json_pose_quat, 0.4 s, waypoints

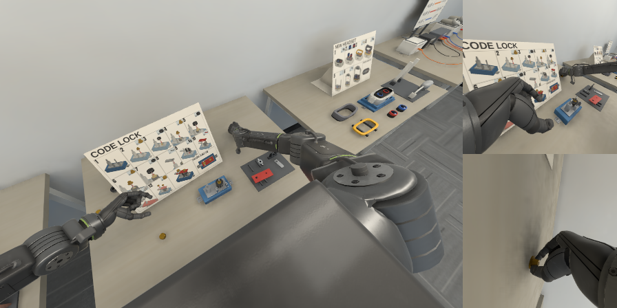R 622 -390 13, 30 -68 -67, 91 41 -1, 3, tips 13 28 104, 13 50 105, 6 37 57, -8 34 51, -18 33 46. L 374 103 194, -26 -72 -64, -94 34 0, 24, tips 13 -14 104, 13 -65 105, 5 -36 62, -8 -34 55, -18 -34 49. Base. Camera 115 -37 688, 48 -29 -83, -52 -86 0
{"right": {"position": [0.622, -0.390, 0.013], "rotation": [0.341, 0.496, 0.767, -0.224], "gripper": 0.003, "thumb": [0.013, 0.028, 0.104], "index": [0.013, 0.050, 0.105], "middle": [0.006, 0.037, 0.057], "ring": [-0.008, 0.034, 0.051], "little": [-0.018, 0.033, 0.046]}, "left": {"position": [0.374, 0.103, 0.194], "rotation": [0.345, 0.521, -0.742, 0.243], "gripper": 0.024, "thumb": [0.013, -0.014, 0.104], "index": [0.013, -0.065, 0.105], "middle": [0.005, -0.036, 0.062], "ring": [-0.008, -0.034, 0.055], "little": [-0.018, -0.034, 0.049]}, "base": [0.000, 0.000, 0.000]}

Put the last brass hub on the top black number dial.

{"right": {"position": [0.622, -0.390, 0.027], "rotation": [0.341, 0.496, 0.767, -0.222], "gripper": 0.000, "thumb": [0.014, 0.039, 0.101], "index": [0.015, 0.040, 0.101], "middle": [0.006, 0.037, 0.054], "ring": [-0.008, 0.034, 0.049], "little": [-0.018, 0.033, 0.044]}, "left": {"position": [0.374, 0.103, 0.193], "rotation": [0.342, 0.522, -0.743, 0.241], "gripper": 0.025, "thumb": [0.013, -0.013, 0.104], "ring": [-0.008, -0.035, 0.055], "little": [-0.018, -0.034, 0.048]}}
